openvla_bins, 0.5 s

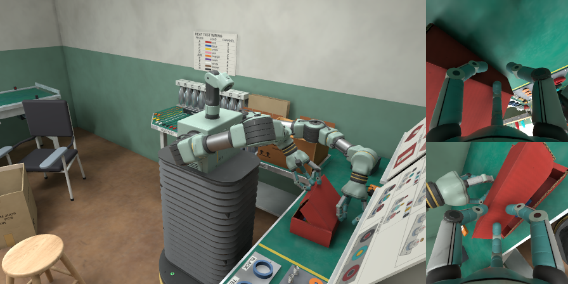R 400 168 1179, 55 84 -5, -61 44 66, 37, tips 0 -27 146, 23 13 146, -22 13 146. L 521 297 1143, -23 97 10, 75 25 -61, 39, tips 0 28 146, 24 -13 147, -24 -14 146. Base. Camera 801, 1 -91 -41

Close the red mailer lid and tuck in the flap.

119 152 146 127 129 125 67 128 128 128 128 128 128 128 128 128 128 128 128 128 128 128 72 128 128 128 128 128 128 128 128 128 128 128 128
